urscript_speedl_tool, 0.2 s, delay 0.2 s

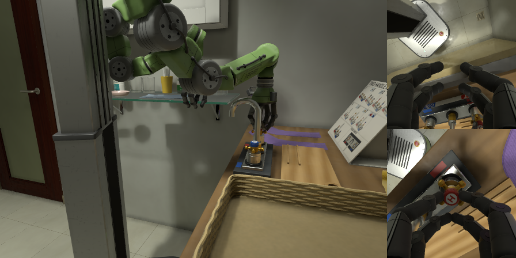R 258 231 884, 0 100 0, 86 0 51, 20, tips 18 -18 147, 18 18 147, -18 6 143, -18 -6 144. L 5 154 968, 0 100 0, 64 0 77, 24, tips 18 20 147, 18 -20 147, -18 -20 147, -18 20 147. Base. Camera 345, 0 26 97, 100 1 0

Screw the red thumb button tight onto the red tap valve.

speedl(in_tool([0.000, -0.001, -0.002, 0.00, 0.00, 0.00]), a=5) # right
rq_move(183) # right
set_thumb([0.000, -0.033, 0.000]) # right
set_index([0.000, 0.041, -0.002]) # right
set_middle([0.000, 0.058, 0.008]) # right
set_ring([0.000, -0.061, 0.007]) # right
speedl(in_tool([0.000, 0.000, 0.000, 0.00, 0.00, 0.00]), a=5) # left
rq_move(206) # left
set_thumb([0.000, 0.000, 0.000]) # left
set_index([0.000, 0.000, 0.000]) # left
set_middle([0.000, 0.000, 0.000]) # left
set_ring([0.000, 0.000, 0.000]) # left
set_base([0.000, 0.000, 0.00])
